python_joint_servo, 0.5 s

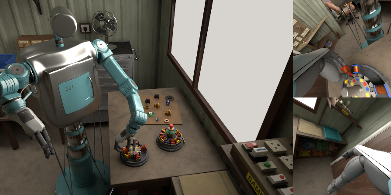R joints 59 65 -20 115 69 -99 31, 451 -375 437, 0 0 -100, 100 0 0, 96, tips 15 -12 123, 21 106 124, 4 106 125. L joints 51 7 -54 62 69 -88 -80, 440 32 90, 4 14 -99, 52 84 14, 24, tips 15 -29 124, 23 -66 125, 6 -69 125. Torso joints 408. Base. Camera 1038 -567 960, -51 67 -54, 79 62 2
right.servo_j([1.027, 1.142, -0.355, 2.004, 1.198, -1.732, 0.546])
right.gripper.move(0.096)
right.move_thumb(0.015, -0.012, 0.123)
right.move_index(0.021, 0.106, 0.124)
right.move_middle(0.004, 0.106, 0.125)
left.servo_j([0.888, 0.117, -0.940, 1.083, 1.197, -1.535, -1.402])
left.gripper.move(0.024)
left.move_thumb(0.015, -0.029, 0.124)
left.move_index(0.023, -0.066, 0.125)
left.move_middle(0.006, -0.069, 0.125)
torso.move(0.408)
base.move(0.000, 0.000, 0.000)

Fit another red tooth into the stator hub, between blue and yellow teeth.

right.servo_j([1.029, 1.140, -0.357, 2.003, 1.196, -1.733, 0.546])
left.servo_j([0.886, 0.105, -0.891, 0.959, 1.273, -1.527, -1.528])
left.gripper.move(0.009)
left.move_thumb(0.016, -0.042, 0.120)
left.move_index(0.022, -0.061, 0.124)
left.move_middle(0.006, -0.060, 0.122)
